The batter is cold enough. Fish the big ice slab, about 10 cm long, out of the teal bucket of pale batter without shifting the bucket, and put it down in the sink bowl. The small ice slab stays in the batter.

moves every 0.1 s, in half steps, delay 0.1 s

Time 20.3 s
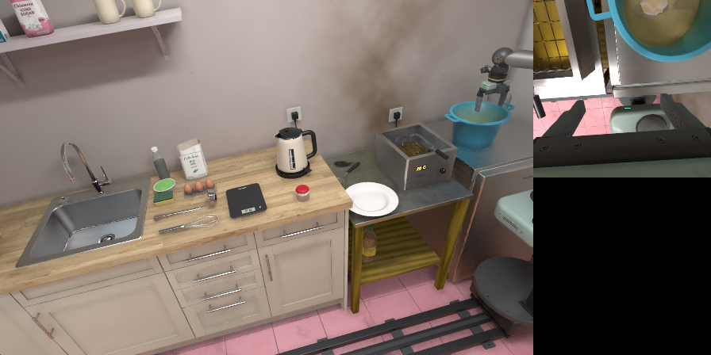C535 R734684604500600500598500522110e783631528

hold
R500502504500496500500
R504506511500492500496
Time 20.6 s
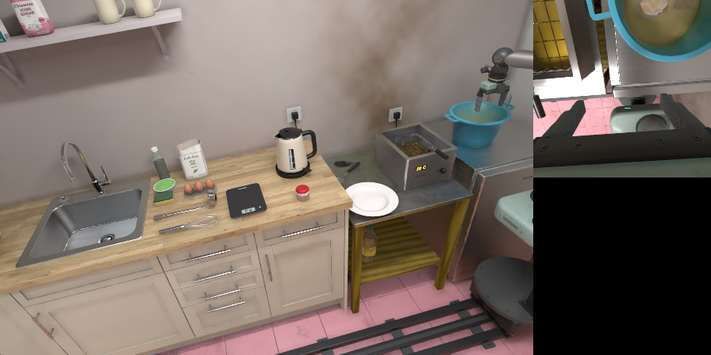C535 R734685605500600500597500523110e783631529

R508510520500484500500
R511514528500476500497
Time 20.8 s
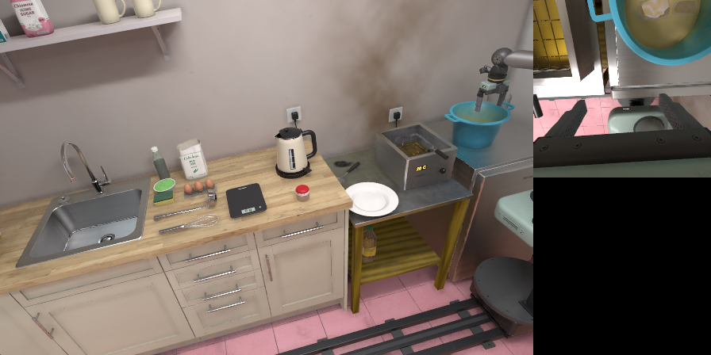C535 R735686607500600500596500529106e782631530

R511518537500472500500
R513520540500468500497
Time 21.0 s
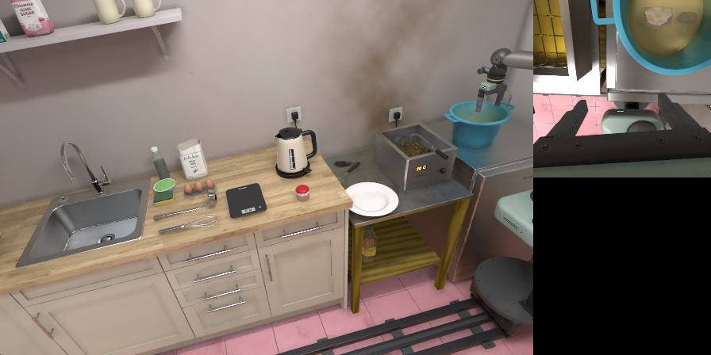C535 R736688611500600500592500539103e781631532

R512522542500466500500
R512522542500466500497
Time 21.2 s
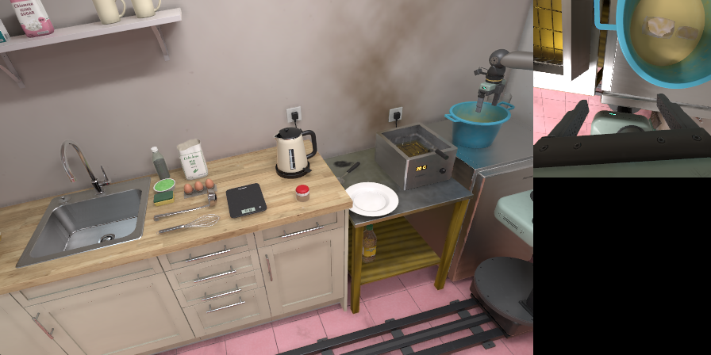C535 R738690615500600500586500551100e780632536

R514522543500466500500
R515522541502464501496
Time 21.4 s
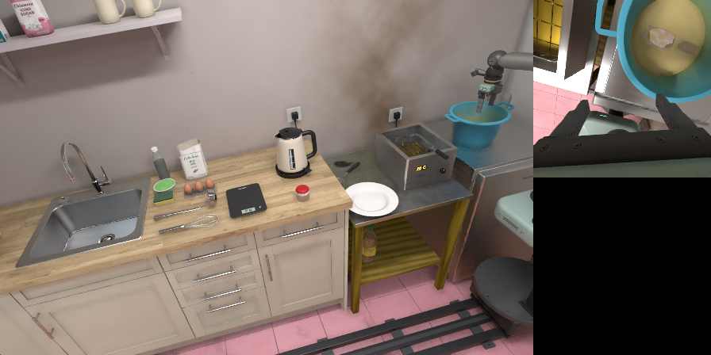C535 R739693620500600499579500562097e778632539

R514522543502466501500
R512520542500466500497
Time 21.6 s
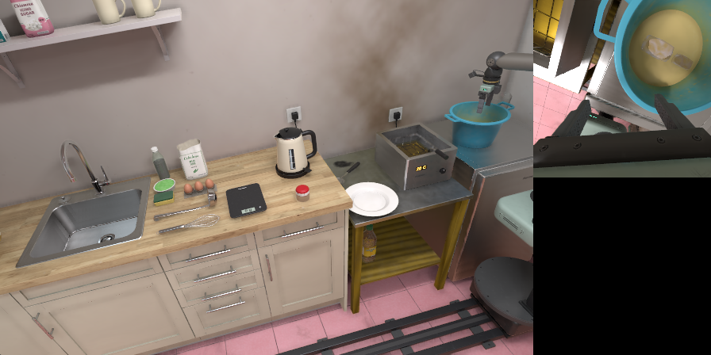C535 R741695625500600500569500572093e777632542

R512522542500466500500
R515522541500466500497
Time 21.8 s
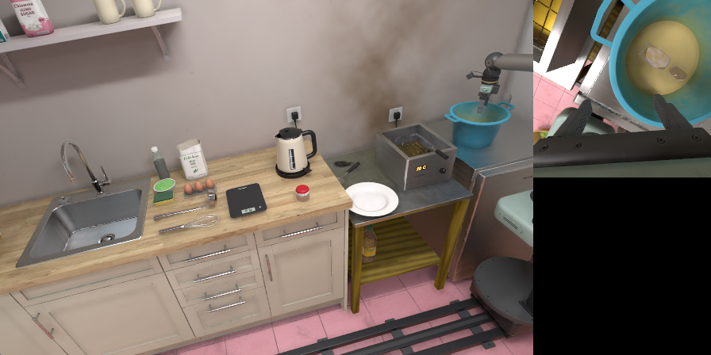C535 R742697630500600500559501581090e776633546

R515522541501466498500
R514522543501466498500
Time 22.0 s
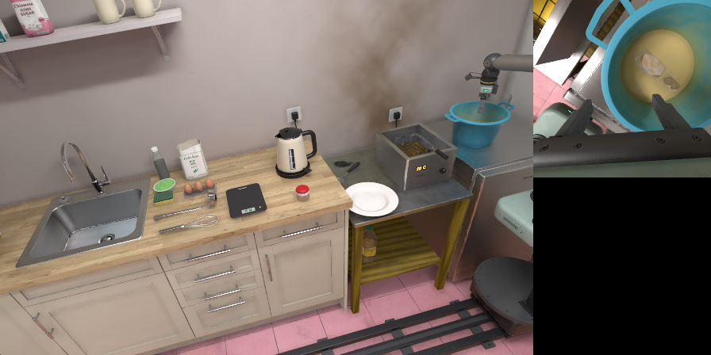C535 R744700634500600500548500588087e775634550

R513524540502464501500
R512528538502466501500
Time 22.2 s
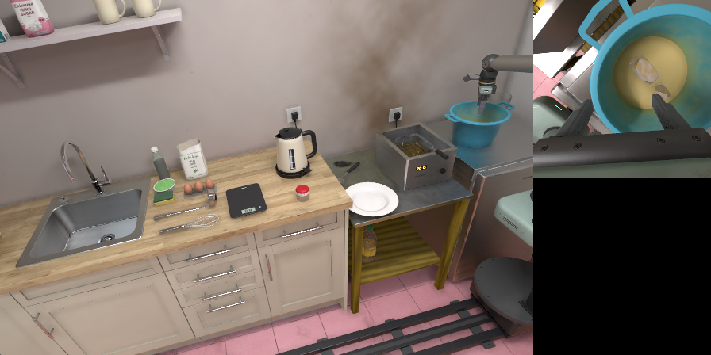C535 R745703639500600500535500594087e774635554

R512530535500466500500
R510534534500466500497
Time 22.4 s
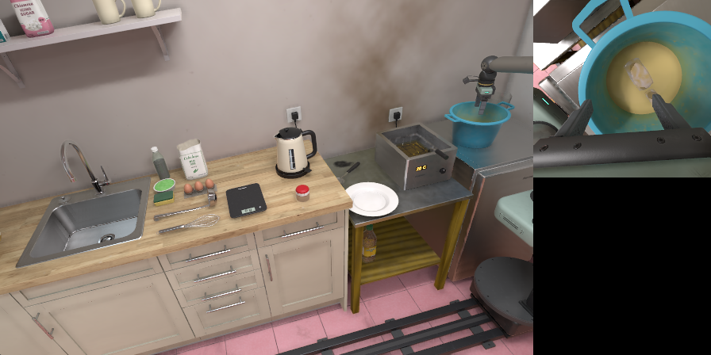C535 R747706643500600500522500597087e773636557

R510540530500466500500
R508542524500464500500
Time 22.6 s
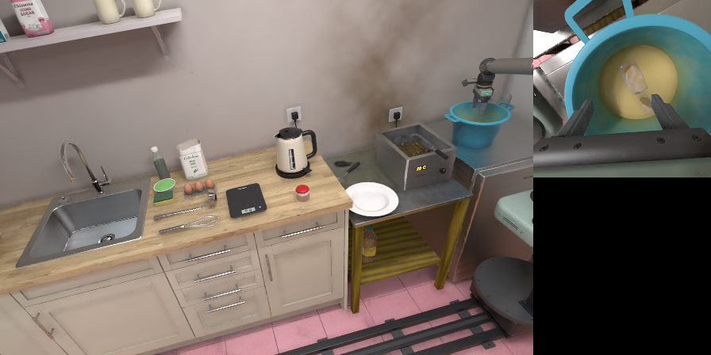C535 R748710647500600500509500600084e773637561

R506544519500466500500
R504546513502466501500
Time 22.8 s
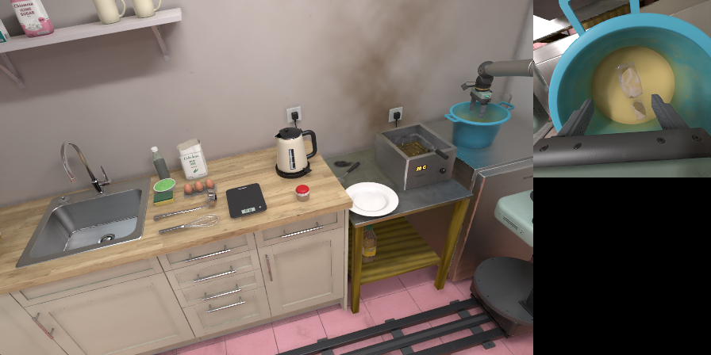C535 R749715649500600499496501600084e773638564

R502546510502468501500
R504546506500474500500
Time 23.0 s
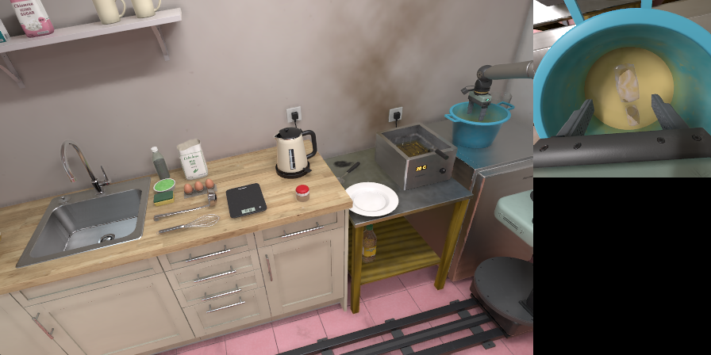C535 R749720650500600500483500598084e773639566

R503544504500484500500
R499538502500494500500
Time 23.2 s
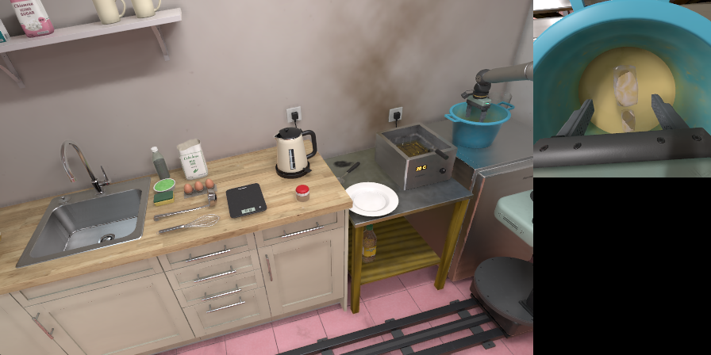C535 R749726650500600500476500597084e773640567

R498526499
R500512500
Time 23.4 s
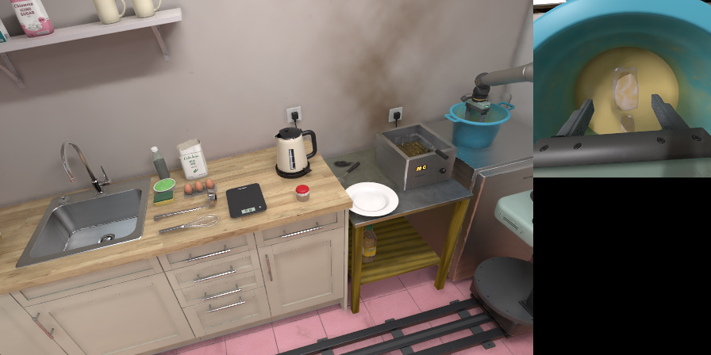C535 R749729650500600499475500597084e772640568

hold
hold
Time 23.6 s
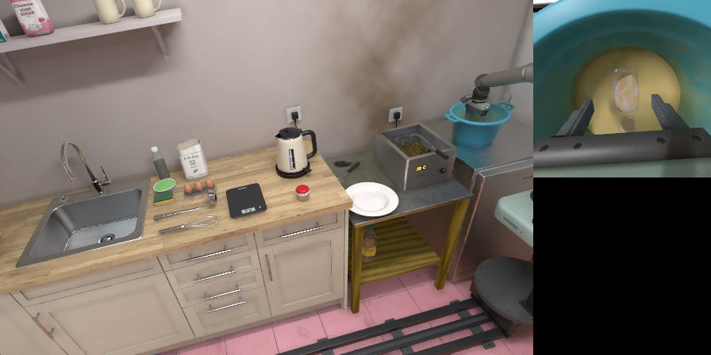C535 R749729650500600500475500597084e772640568

R500502500
R501512503
R503526508500502500500
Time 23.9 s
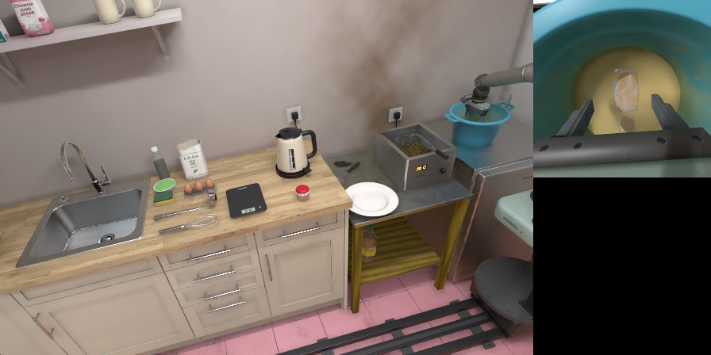C535 R749730651500600500475500597084e772641569

R504542511500504500500
R504552509500506500500
